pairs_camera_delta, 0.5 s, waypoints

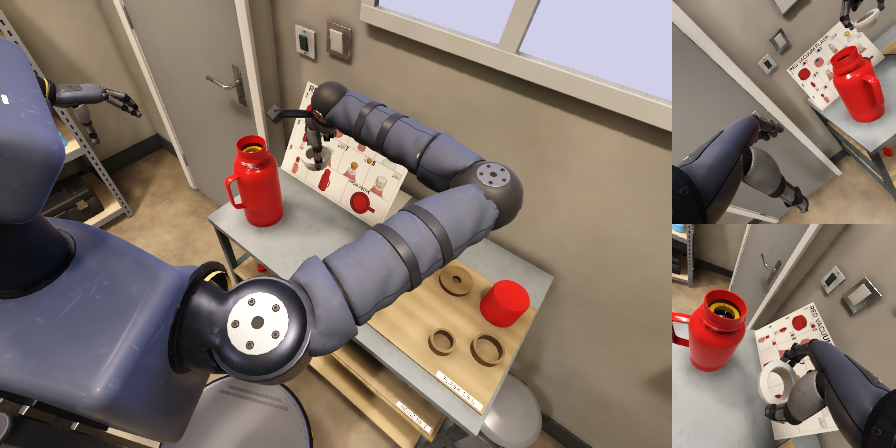R -49 -170 824, -3 63 77, -18 -76 62, 65, tips 16 7 125, 24 87 125, 6 88 125, -10 42 56, -22 42 51. L -549 -245 856, 16 48 86, -72 65 -23, 96, tips 15 12 123, 21 -106 124, 4 -106 125, -13 -107 122, -28 -104 102. Camera 817, 3 -63 -78

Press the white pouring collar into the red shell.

R: position x=-108 y=-53 z=-11 rotation rx=+0.1 ry=-0.1 rz=+0.0 grip=-15 thumb thumb_x=+2 thumb_y=+35 thumb_z=-6 index index_x=-1 index_y=-17 index_z=-1 middle middle_x=+0 middle_y=-18 middle_z=-4 ring ring_x=+0 ring_y=+0 ring_z=+0 little little_x=+1 little_y=-1 little_z=+1 | L: position x=+0 y=+0 z=+0 rotation rx=+0.0 ry=-0.1 rz=-0.1
